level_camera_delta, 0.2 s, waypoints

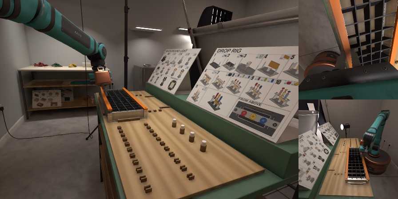R -241 222 840, 11 99 5, 92 -12 37, 18. Camera 299, 1 27 96, 100 -5 0

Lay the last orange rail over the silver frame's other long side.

R500504500500500500482
